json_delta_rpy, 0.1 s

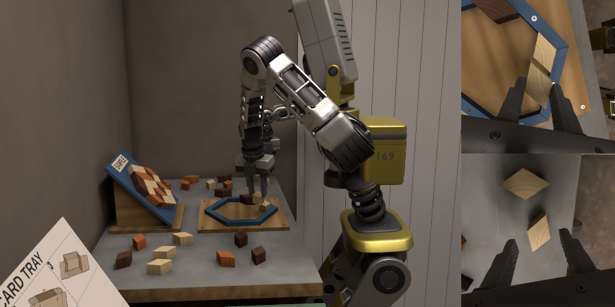R 251 -433 65, 0 -1 -100, -94 -33 0, 54. L 271 -79 91, -8 -19 -98, -91 41 0, 32. Base. Camera 240 1313 538, 8 -97 -23, -100 -8 -2

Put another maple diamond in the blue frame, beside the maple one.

{"right": {"position": {"x": 0.7, "y": -0.4, "z": -2.1}}, "left": {"position": {"x": -0.1, "y": -0.2, "z": -4.1}, "grip": 0.26}}
